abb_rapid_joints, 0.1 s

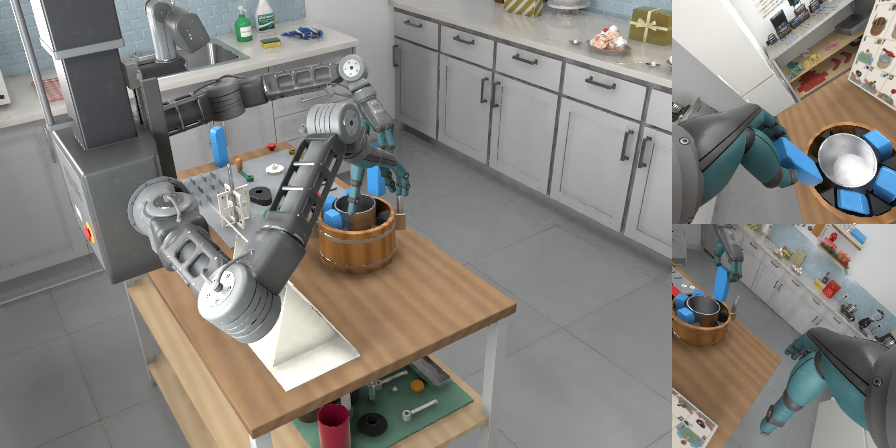R joints 92 96 -56 123 -82 84 -160, 401 -400 394, 0 0 -100, 98 17 0, 96, tips 15 -12 123, 21 106 124, 4 106 125, -13 107 122. L joints 94 6 -80 42 113 -76 -50, 656 -32 285, 0 1 -100, -8 100 1, 42, tips 15 -18 124, 24 -74 126, 6 -74 125, -10 -43 56. Torso joints 379. Base. Camera -246 -1375 1035, 43 75 -51, 85 -52 -6
T_ROB_R: MoveAbsJ [91.5,95.8,-56.2,123.4,-82.5,84.5,-159.8], vmax, fine, tool0;
T_ROB_R: g_MoveTo 96.0;
T_ROB_R: Set_thumb [15.0,-12.0,123.1];
T_ROB_R: Set_index [21.1,105.7,124.2];
T_ROB_R: Set_middle [4.0,106.3,125.3];
T_ROB_R: Set_ring [-12.5,106.7,121.6];
T_ROB_L: MoveAbsJ [94.5,5.8,-80.4,41.8,113.1,-76.1,-50.3], vmax, fine, tool0;
T_ROB_L: g_MoveTo 41.5;
T_ROB_L: Set_thumb [14.5,-17.9,124.3];
T_ROB_L: Set_index [23.8,-74.4,125.5];
T_ROB_L: Set_middle [6.0,-74.5,125.3];
T_ROB_L: Set_ring [-10.0,-43.0,56.1];
Set_torso [378.9];
Set_base [0.0,0.0,0.0];

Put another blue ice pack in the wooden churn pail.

T_ROB_L: MoveAbsJ [92.9,6.7,-80.4,43.8,112.1,-74.5,-50.9], vmax, fine, tool0;
T_ROB_L: g_MoveTo 26.8;
T_ROB_L: Set_thumb [15.4,-39.8,119.3];
T_ROB_L: Set_index [22.5,-62.4,123.5];
T_ROB_L: Set_middle [6.2,-63.4,122.2];
T_ROB_L: Set_ring [-9.9,-43.1,56.1];
